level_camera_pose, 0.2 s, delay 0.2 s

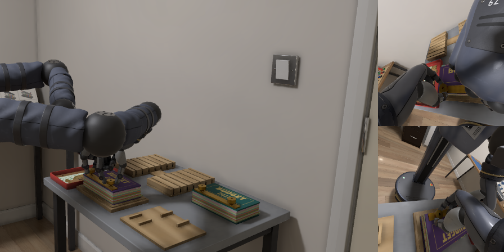R -211 402 1082, 0 100 0, -100 0 -2, 9, tips 15 29 124, 15 63 125, 6 44 69, -10 42 61, -21 40 55. L -290 402 1173, 0 100 0, -38 0 -93, 9, tips 14 -30 124, 15 -64 125, 6 -44 64, -10 -42 57, -22 -41 52. Base. Camera 482, 1 21 98, 100 -4 0
R447601520500600500400500498009t500500500i500500500m500500500r500500500l500500500 L427601543500600500462500407009t500500500i500500500m500500500r500500500l500500500 B500500500

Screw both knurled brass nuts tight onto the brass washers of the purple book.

R447601520500600500410500544000t499505499i500497499m500500498r500500498l500500498 L427601543500600500423500436000t503496499i500502500m500500505r499501504l501501503
